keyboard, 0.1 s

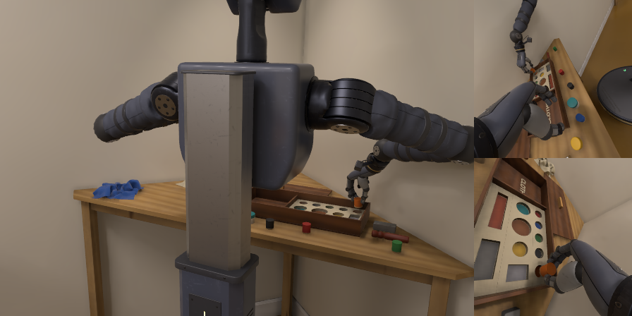R 429 474 1369, 15 99 9, -53 1 84, 19, tips 15 30 124, 24 65 125, 6 62 125, -10 43 56, -22 42 51. L -21 357 1363, 0 100 0, -96 0 27, 46, tips 15 -16 124, 23 -77 126, 6 -77 125, -10 -40 66, -21 -39 60. Base. Camera 550, 0 24 97, 100 -1 0

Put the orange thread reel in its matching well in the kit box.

R> a1 f3 w1 x15 L> x1
